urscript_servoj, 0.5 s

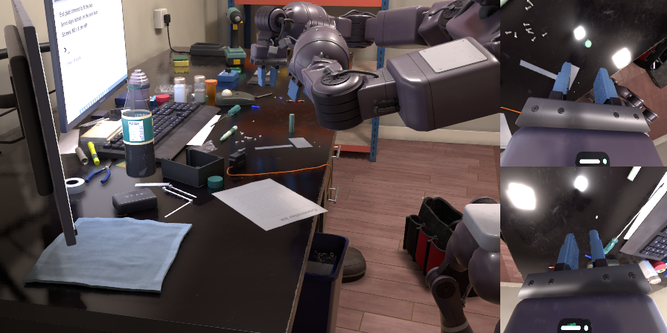R joints 85 75 -34 100 -97 96 -64, 749 -314 870, 4 8 -100, 96 28 6, 22. L joints 112 27 -62 99 -117 84 -145, 659 -175 872, 21 -34 -92, -84 -54 1, 40. Torso joints 68. Camera 742 1308 1247, 3 -93 -37, -100 -3 0
servoj([1.4804, 1.3082, -0.5989, 1.7473, -1.6914, 1.6790, -1.1208]) # right
rq_move(195) # right
servoj([1.9577, 0.4661, -1.0805, 1.7200, -2.0378, 1.4578, -2.5374]) # left
rq_move(147) # left
set_torso([0.068])

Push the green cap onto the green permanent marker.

servoj([1.5739, 1.1746, -0.6672, 1.5839, -1.7870, 1.7077, -0.9601]) # right
servoj([1.9240, 0.3928, -1.1156, 1.6233, -2.1010, 1.3778, -2.6040]) # left
